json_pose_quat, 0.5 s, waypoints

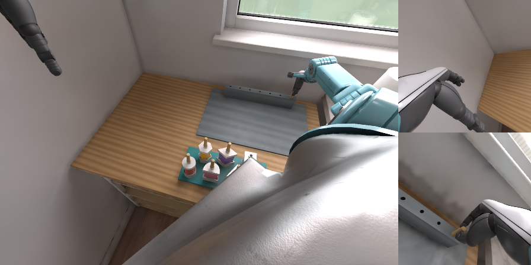R 285 -805 110, 0 -1 -100, 47 -88 1, 3, tips 15 33 124, 16 59 125, 6 43 74. L 472 -27 499, 0 0 -100, -100 0 0, 96, tips 15 12 123, 21 -106 124, 4 -106 125. Base. Head -40 54. Camera 81 -47 660, 45 -38 -81, -64 -77 0
{"right": {"position": [0.285, -0.805, 0.110], "rotation": [0.003, 0.970, 0.245, 0.001], "gripper": 0.003, "thumb": [0.015, 0.033, 0.124], "index": [0.016, 0.059, 0.125], "middle": [0.006, 0.043, 0.074]}, "left": {"position": [0.472, -0.027, 0.499], "rotation": [0.000, 0.707, -0.707, 0.000], "gripper": 0.096, "thumb": [0.015, 0.012, 0.123], "index": [0.021, -0.106, 0.124], "middle": [0.004, -0.106, 0.125]}, "base": [0.000, 0.000, 0.000], "head": [-0.696, 0.941]}

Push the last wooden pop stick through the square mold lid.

{"right": {"gripper": 0.000, "thumb": [0.016, 0.043, 0.121], "index": [0.017, 0.049, 0.122], "middle": [0.006, 0.043, 0.071]}, "head": [-0.694, 0.939]}
